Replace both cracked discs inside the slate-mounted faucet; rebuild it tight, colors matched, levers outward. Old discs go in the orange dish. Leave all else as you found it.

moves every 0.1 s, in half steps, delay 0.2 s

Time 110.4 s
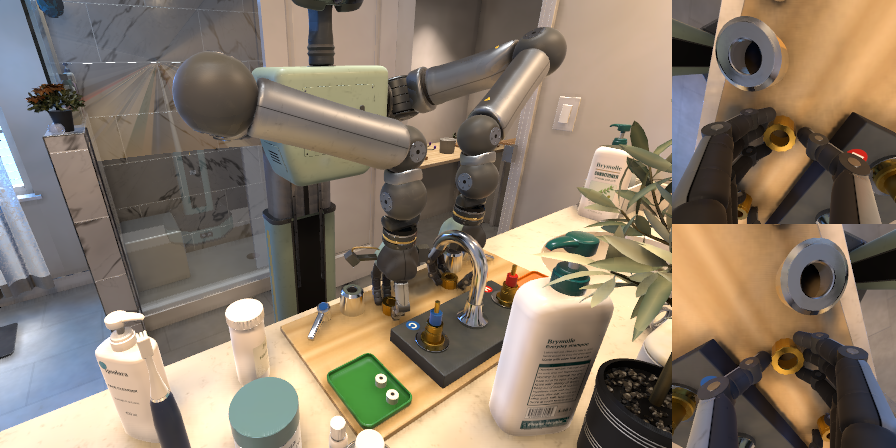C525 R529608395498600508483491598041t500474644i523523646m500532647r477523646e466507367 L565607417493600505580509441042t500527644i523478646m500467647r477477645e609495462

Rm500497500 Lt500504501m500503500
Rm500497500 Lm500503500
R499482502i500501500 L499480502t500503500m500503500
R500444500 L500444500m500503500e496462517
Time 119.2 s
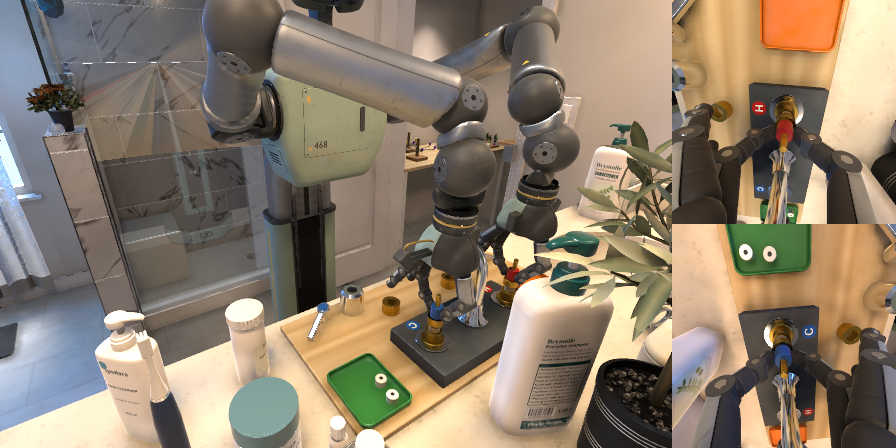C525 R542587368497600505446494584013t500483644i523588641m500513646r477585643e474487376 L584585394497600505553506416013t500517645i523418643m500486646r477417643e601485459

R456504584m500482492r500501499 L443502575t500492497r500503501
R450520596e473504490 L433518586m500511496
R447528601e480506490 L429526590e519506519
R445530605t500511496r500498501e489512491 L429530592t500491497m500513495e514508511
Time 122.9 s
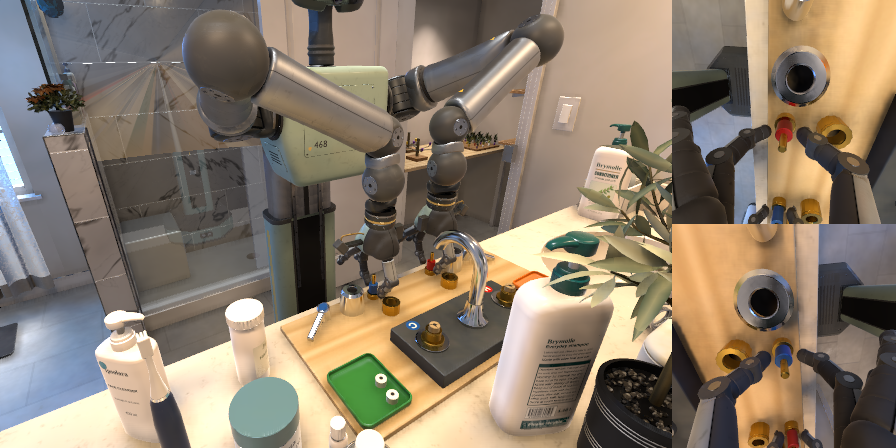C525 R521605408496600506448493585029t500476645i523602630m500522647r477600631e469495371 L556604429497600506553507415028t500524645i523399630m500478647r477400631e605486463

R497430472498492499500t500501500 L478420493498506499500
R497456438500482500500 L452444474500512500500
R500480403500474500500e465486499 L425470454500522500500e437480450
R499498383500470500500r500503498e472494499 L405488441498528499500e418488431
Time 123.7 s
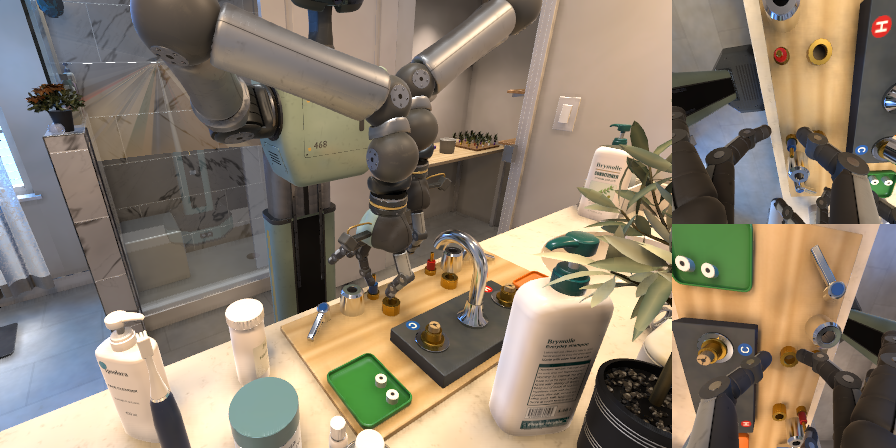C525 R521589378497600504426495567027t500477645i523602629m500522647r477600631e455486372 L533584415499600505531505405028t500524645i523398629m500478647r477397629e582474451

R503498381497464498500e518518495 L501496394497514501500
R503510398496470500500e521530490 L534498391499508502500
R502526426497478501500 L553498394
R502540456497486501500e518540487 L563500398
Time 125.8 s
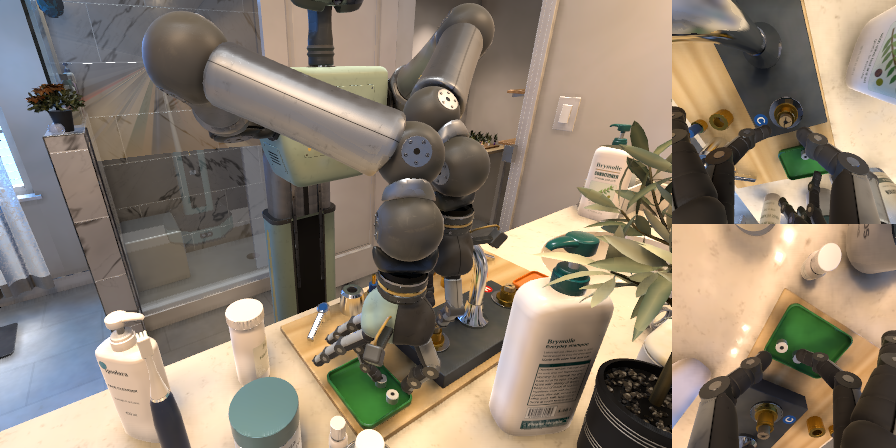C525 R521600343497600502408497539027t500477645i523602629m500522647r477603629e459497369 L542587366499600504516504401028t500524645i523398629m500478647r477397629e561488436

Re495536490
Re496538491 L501498503
R501506506500496500500e501542491 L501500503
R504524509500486500500e509536494 L501504503
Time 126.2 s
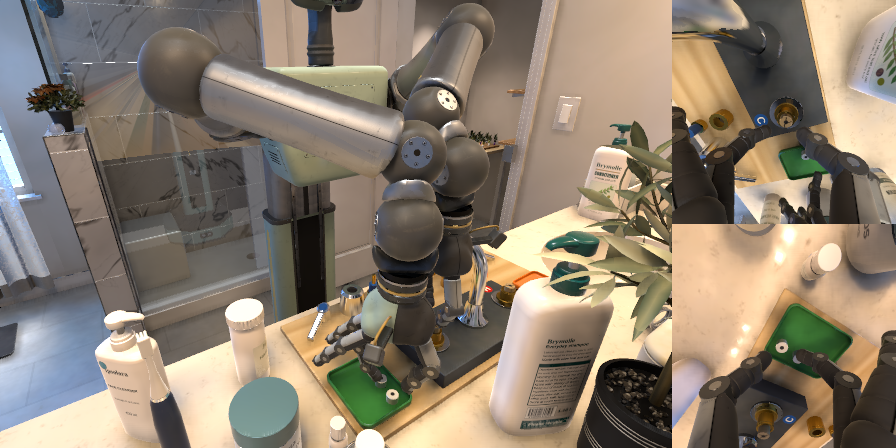C525 R521600343497600502408497538027t500477645i523602629m500522647r477603629e457504366 L542588367499600504516504401028t500524645i523398629m500478647r477397629e561488436

R505532510499484502500e509528496 L501510503
R505520508 L501512503e503522492
R500508504498498499500 L501512503e505524492
R492500505 L501512503e503522492
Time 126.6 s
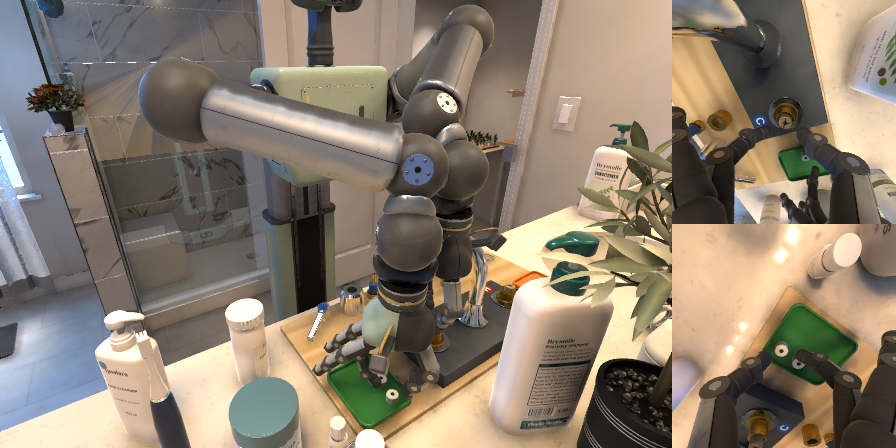C525 R521605344496600501405496531027t500477645i523602629m500522647r477603629e458510365 L542589366499600504516504401028t500524645i523398629m500478647r477397629e561490435

R488500507e497490501 L499510502e500520493
R488502507500500500500e499486502 L498510503e503520495
R488504507e499492502 L500508504498500499500e502518494
R488510507e497496501 L502506504e502518494
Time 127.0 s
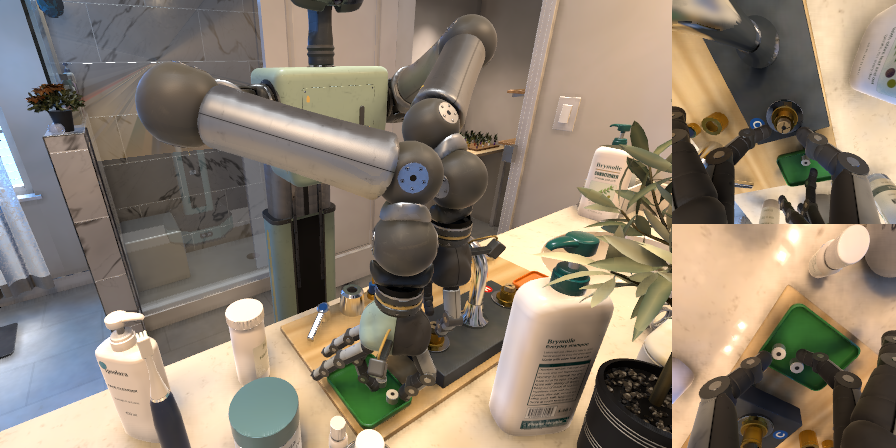C525 R519606344497600501405497531027t500477645i523602629m500522647r477603629e456508365 L542592366499600504516504401028t500524645i523398629m500478647r477397629e562493434

R488508507e497498501 L501504503e497514493
R488502507 L501504503e498510496
R487498506 L500504504
R486498507 L501504506
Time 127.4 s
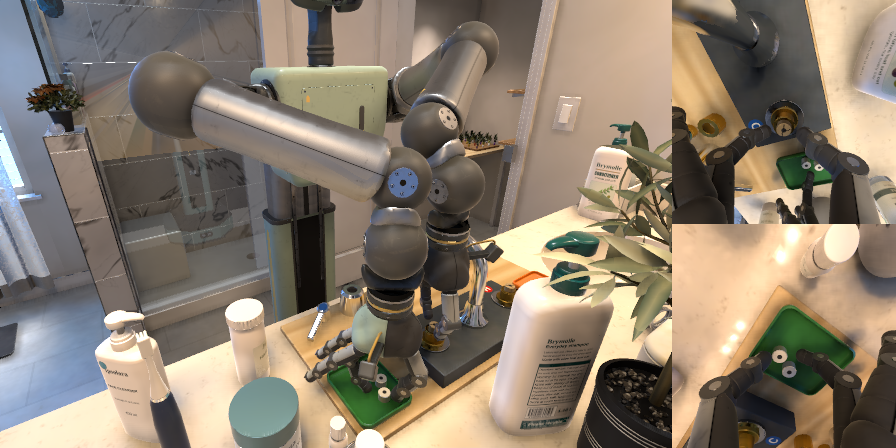C525 R517608345497600501405497530027t500477645i523602629m500522647r477603629e454507365 L542594366500600503516503401028t500524645i523398629m500478647r477397629e563495433

R490498508 L502504504
R497498505 L501502503
hold
hold
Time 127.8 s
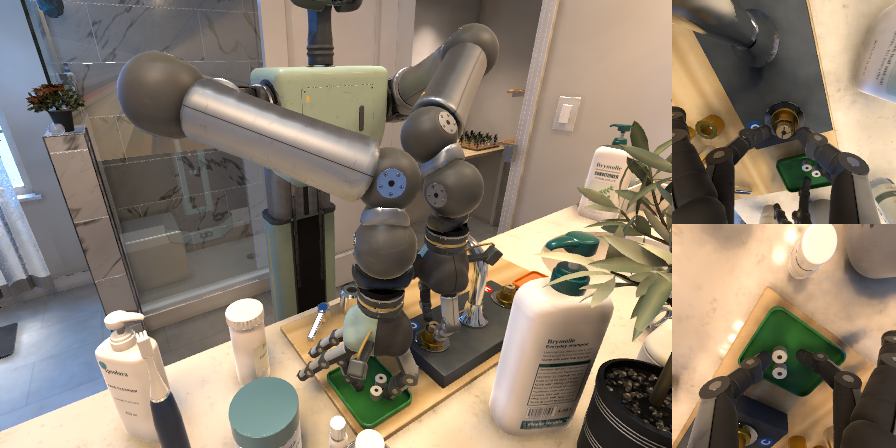C525 R515608346497600501405497530027t500477645i523602629m500522647r477603629e452507365 L542595366500600503516503401028t500524645i523398629m500478647r477397629e563496433

hold
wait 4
R502502504t500502500m500497500 Lt500497500m500503500
R502506504t500504500m500495500 Lt500495500m500505500
R500506504m500495500
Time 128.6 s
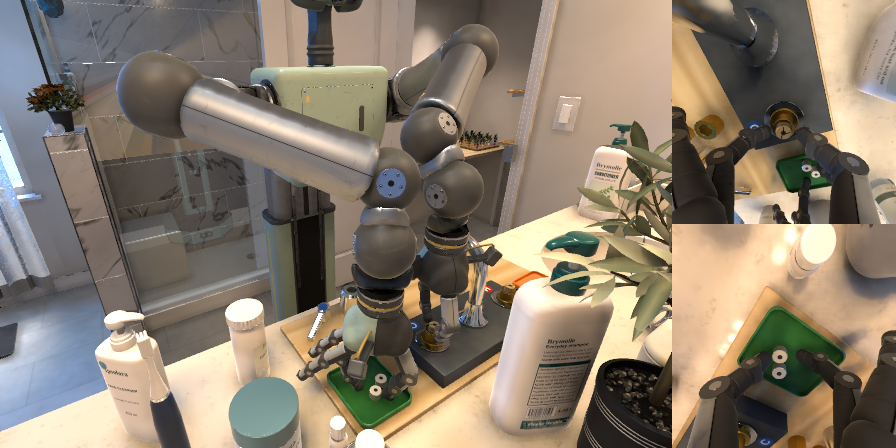C525 R515608346497600501405497530026t500477644i523602629m500521647r477603629e452507365 L542595366500600503516503401027t500523645i523398629m500478647r477397629e563496433

Rt500504501m500495500 Lt500495500m500505500
Rm500495500 Lt500495500m500505500
Rt500504500 Lt500499500m500502500
Rt500505500 Lt500496498i500502502m500508497r500502502
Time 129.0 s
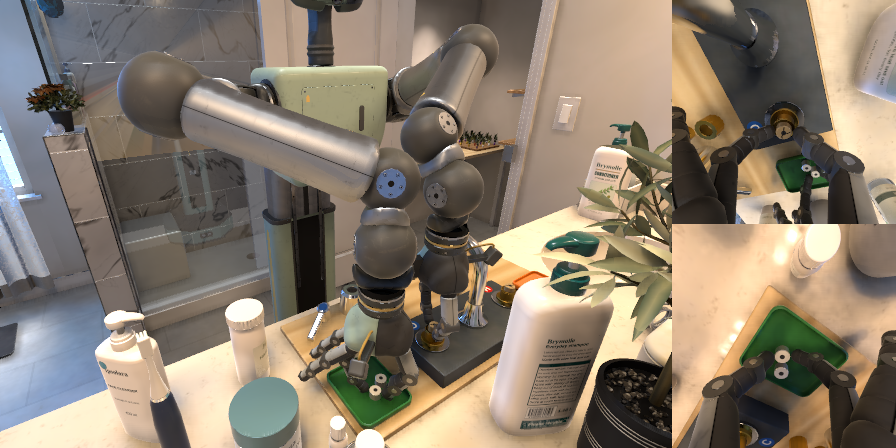C525 R515608346498600500405498530017t500480645i523602629m500515647r477603629e452507365 L542595366500600503516503401018t500519645i523398629m500482647r477397629e563496433

Rt500506498i500498502m500490496r500498502 Li500504504r500504503
Rt500512495i500494505m500480490r500495505 Lt500494498i500505504m500509497r500504503
Rt500515494m500476488r500494505 Lm500508498r500503503
Rt500513494i500494505m500479490r500494505 Lt500495499m500509497r500503503
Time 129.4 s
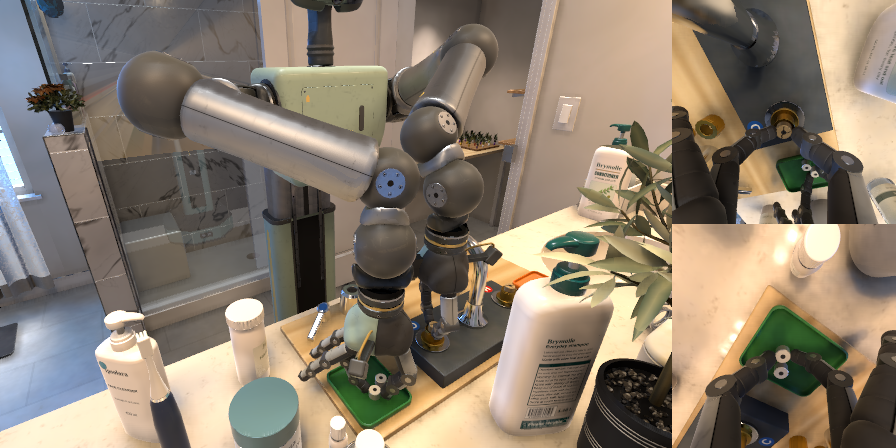C525 R515608346498600500405498530012t500483644i523600631m500513646r477601631e452507365 L542595366500600503516503401014t500517644i523401632m500485646r477401632e563496433

Rt500514495i500494505m500478490r500494505 Lt500495499i500503502m500510497r500504503
Rt500514494i500493505r500494505 Lt500494498i500504503m500512496r500502501
Ri500493505m500477488r500493505 Lt500493498i500504503m500513495r500501500
R498502503i500494504m500477489 L501494503i500504503m500515494r500504503
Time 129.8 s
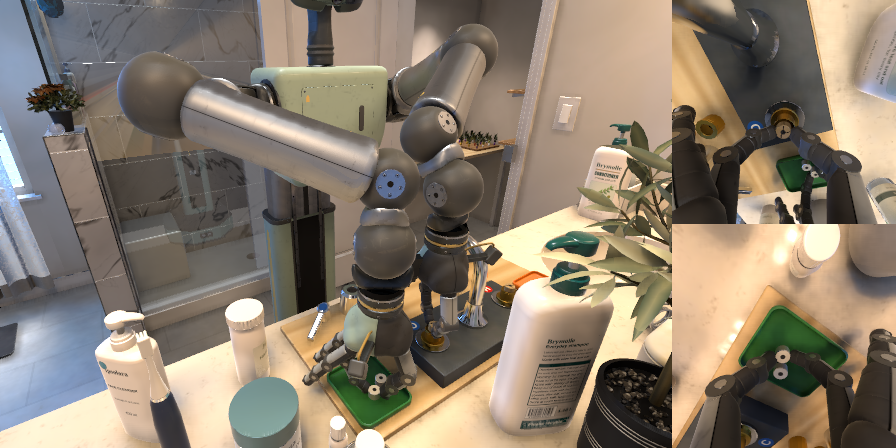C525 R515608346498600501405497530011t500483644i523593637m500513646r477594637e452507365 L542595366500600503516503401012t500515644i523405635m500485646r477405635e563496433

R498488503i500494504 L498466506t500492497i500504503m500516493r500505504
R498472503i500496502r500497502 L496436514t500491497i500505503m500517493r500506504
R500460504t500512496m500480491r500497502 L482436536t500492497i500507504m500514495r500506504
R501458506t500507498i500498501m500487495 L466460564t500495498i500507504m500509497r500506504
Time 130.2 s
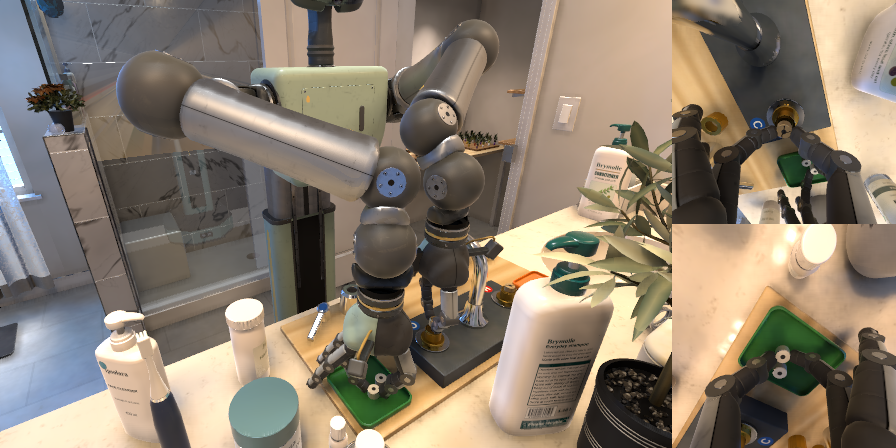C525 R515606346497600501405497530011t500483644i523586642m500513646r477588640e451506365 L542588367500600503516503401012t500515644i523410638m500486646r477409638e564491435

R501462506t500505498i500496502m500490496r500499500e507472507 L453480589i500507504r500507504
R504464505500502500500t500506498e512464510 L445494605i500507503
R506466506500504500500r500499500e512474508 L444498614t500494498i500506503m500510496
R507468507500506500500i500498501r500496502e511484505 L452498616502498501500t500495498r500503502
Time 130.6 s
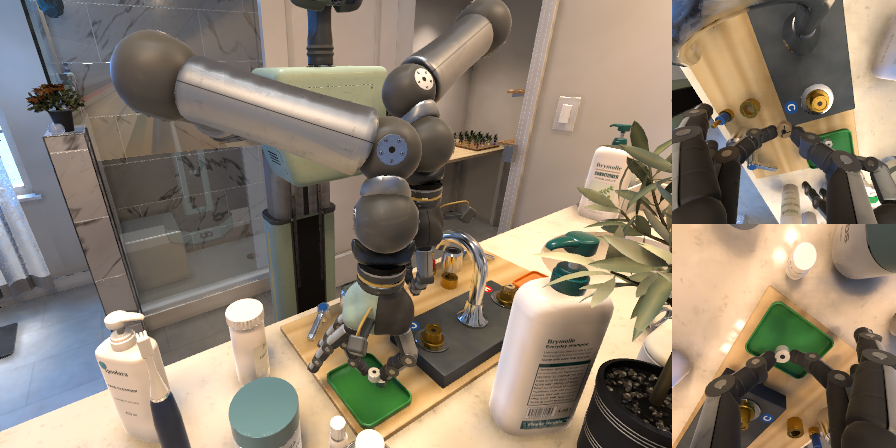C525 R515597346497600501405497531013t500482644i523582644m500513646r477586642e451499367 L532583384500600503516503401012t500516644i523418643m500486646r477417643e572484441

R508470510500506500500 L480498613502496501500t500493498m500511496r500503501
R510470511500506500500r500496502 L514500608502494501500t500492497m500513495
R518478516500512500500e519484507 L557500593502490501500t500490496m500516493
R527486522500518500500i500499500r500497501e527480510 L594500576502488501500t500489496m500517493r500502501
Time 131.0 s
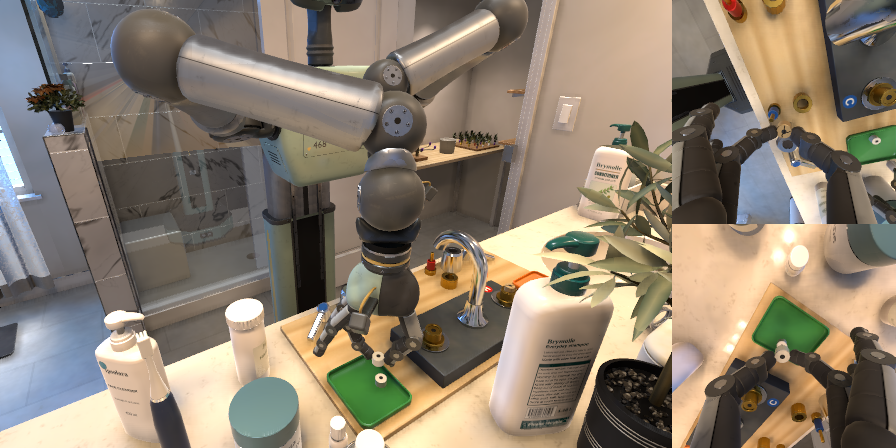C525 R516591348497600501406497535013t500482644i523580644m500513646r477582643e452496368 L527583408500600503519503402012t500516644i523422645m500486646r477420644e583482447

R530492527499520502500e529490507 L616500553502486501500t500488495m500519491
R530494527500522500500i500499500r500497501e527500503 L622502533503486499500t500492497i500501500m500512495r500502501
R529496525500524500500 L624502510501484498500t500494498m500510496
R529496526500524500500 L623502493501484498500t500495498m500509497e554508561
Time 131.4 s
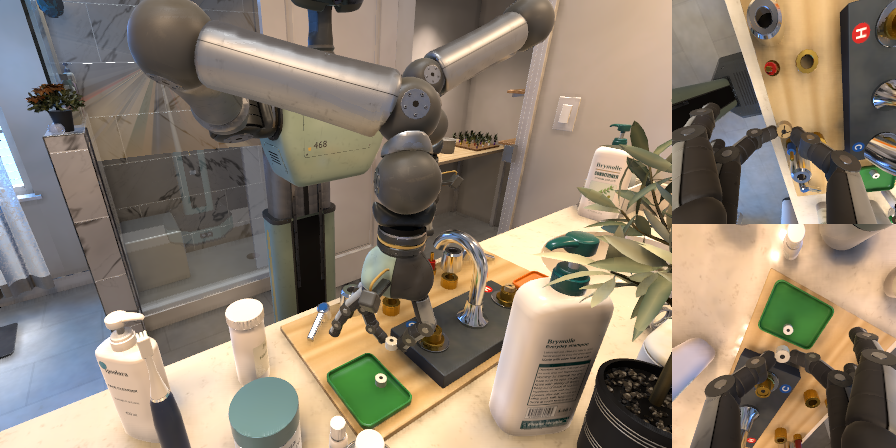C525 R523589353497600501413497549013t500482644i523579645m500513646r477579645e457493369 L550583420499600503529503404011t500515644i523422645m500486646r477422645e602482462

R533496530500526500500e533498507 L623504481501484498500i500499500m500509497e540508549
R534498531500526500500e536490511 L619504474500484500500m500510496r500499500e530512535
R536498530500526500500e537496509 L621504470500482500500t500493497m500512495e524514525
R534498529500526500500i500499500e533502507 L621504470499484497500t500495498m500509497
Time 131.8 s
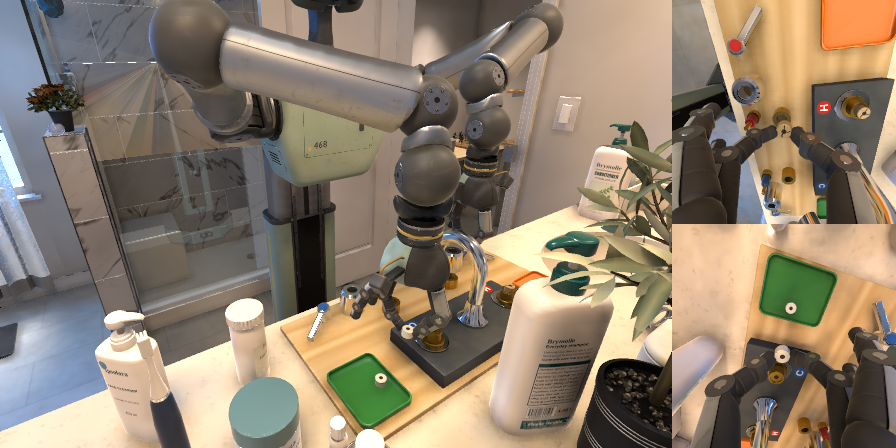C525 R530589358497600502424497565013t500482644i523579645m500513646r477578645e463492371 L577584416498600503541504409012t500516644i523422645m500486646r477422645e612484474

R529498528501524498500 L615506472499484497500
R524498522501520498500 L603512473498486499500t500493498m500511496
R519500519500518500500 L571534481498490499500t500492497m500514494
R515500517500514500500 L541556491499494497500t500490496m500516493
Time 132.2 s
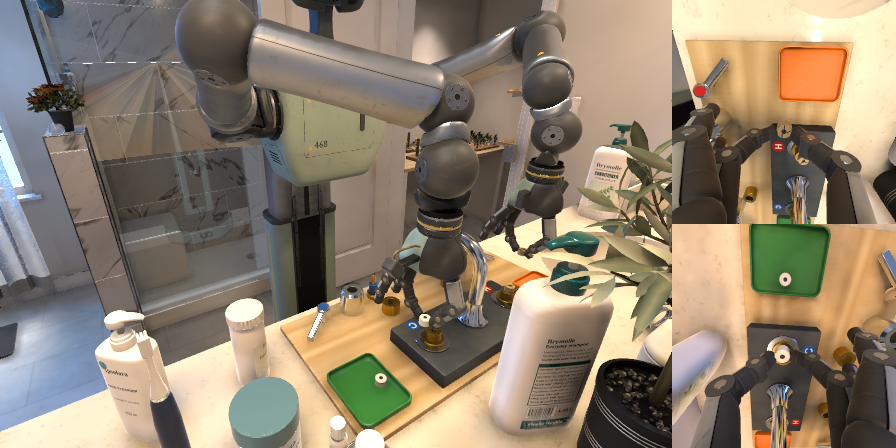C525 R537588364498600502437497577013t500482644i523577645m500513646r477578645e469492372 L603586410497600503551504414012t500516644i523422645m500486646r477421645e616488477

R516498515500512500500 L517566496t500489496m500517493
R515498514500512500500e521496508 L501558498t500494498i500501500m500510496
R508498510500508500500 L496532500t500495498m500508497
L496510502
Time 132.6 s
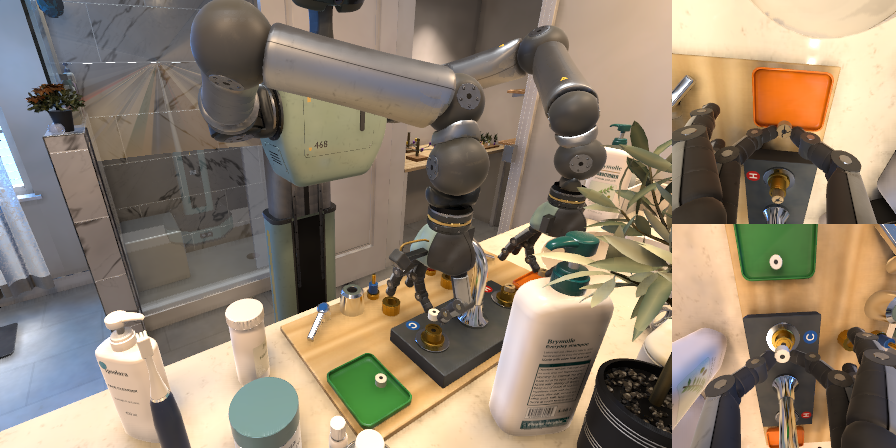C525 R541589367498600503445497584013t500482644i523577645m500513646r477578645e473493373 L609599408498600503554504416012t500516644i523422645m500486646r477421645e617495473

Li500499500
hold
hold
hold
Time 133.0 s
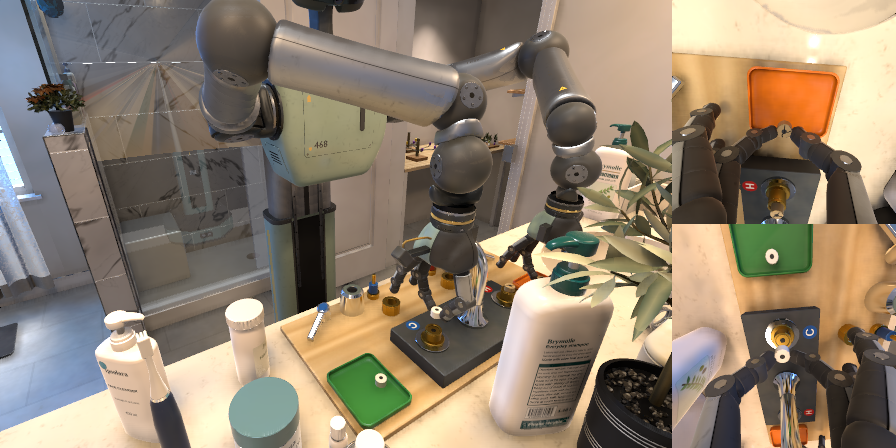C525 R542589367498600503446497584013t500482644i523577645m500513646r477578645e473492374 L609601408499600503554503416012t500516644i523422645m500486646r477421645e618496473

R496500500 L497496501
hold
hold
R497498501 L497498501
hold
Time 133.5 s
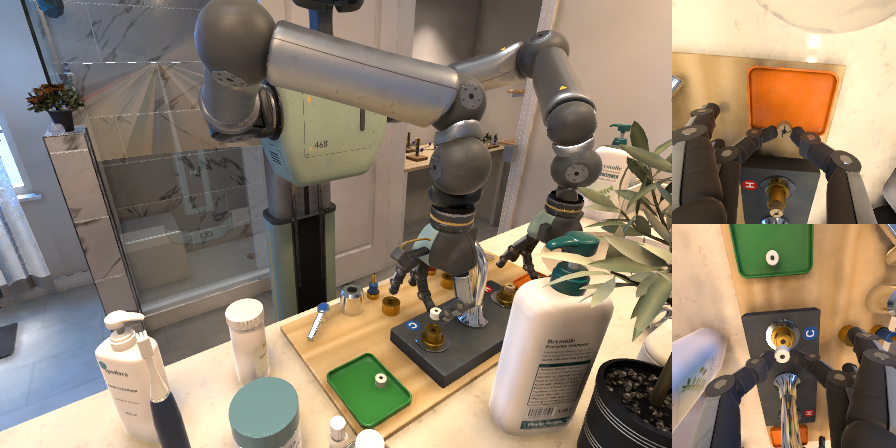C525 R541589367498600503446497584013t500482644i523577645m500513646r477578645e473492373 L609600408499600503554503416012t500516644i523422645m500486646r477421645e617496473

hold
R499500502 L497500501
R498504503 L498504499
R498506503 L498508499
R498506503 L500508500
R498506503 L500508500
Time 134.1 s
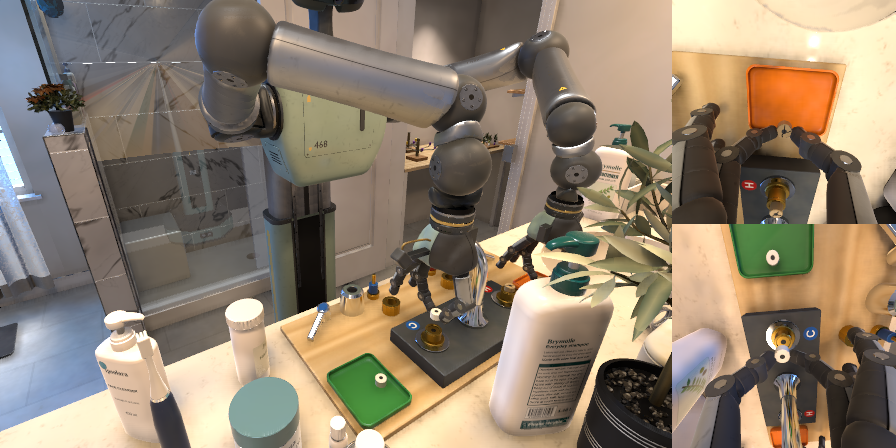C525 R542589367498600503446497584013t500482644i523577645m500513646r477578645e473493373 L609601408499600503554503416012t500516644i523422645m500486646r477421645e617497472

R500506504 L498508499
R500506504 L497508501
R499508502 L499510502
R497508501 L499510502
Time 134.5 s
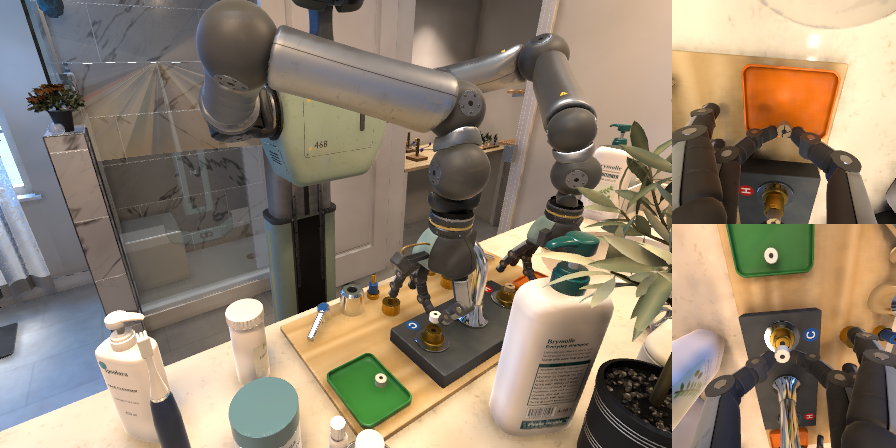C525 R542591368498600503446497584013t500482644i523577645m500513646r477578645e473494373 L609604407498600503554503416012t500516644i523422645m500486646r477421645e617498472

R497508501 L499508502
R496508502 L499506502
R498508503
R499508502
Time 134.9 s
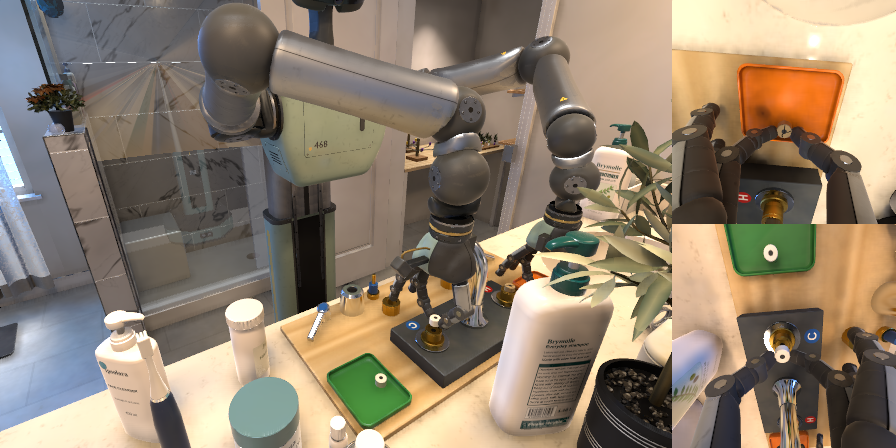C525 R542593367498600503446497584013t500482644i523577645m500513646r477578645e474495373 L609606407499600503554503416012t500516644i523422645m500486646r477421645e617499471

R497508501 L496498502
R497508501
R497508501
hold
